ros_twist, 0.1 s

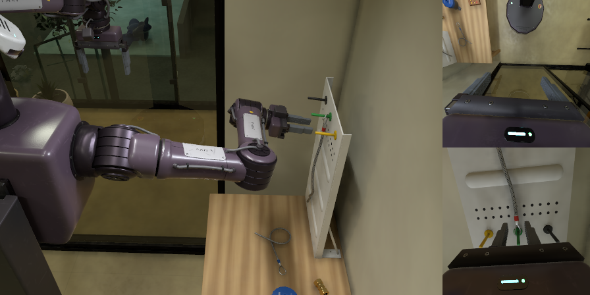R 485 -671 476, 6 -98 -17, 100 6 0, 36. L 436 -85 674, 0 0 -100, 0 100 0, 110. Camera -574 -514 1267, 76 8 -65, 10 -100 -1

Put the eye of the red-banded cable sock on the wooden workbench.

right_twist: {linear: {x: 0.008, y: -0.113, z: -0.020}, angular: {x: 0.00, y: 0.00, z: 0.00}}
right_gripper: {position: 0.036}
left_twist: {linear: {x: 0.000, y: 0.000, z: 0.000}, angular: {x: 0.00, y: 0.00, z: 0.00}}
left_gripper: {position: 0.110}
